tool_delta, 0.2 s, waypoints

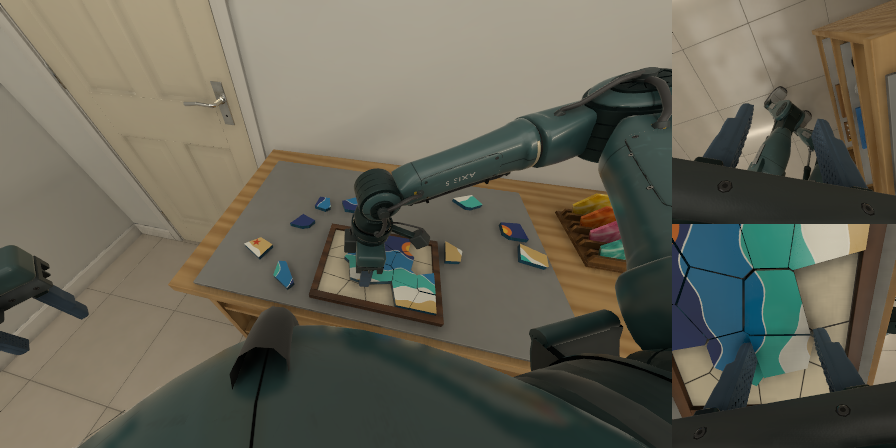R 60 437 266, -1 100 1, -4 0 -100, 54. L -400 335 111, 0 100 0, 71 0 70, 56. Base. Head -13 48. Camera 483, 0 74 67, 100 0 0

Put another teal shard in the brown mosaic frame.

R500500500500500500515 L500500500 B500500500
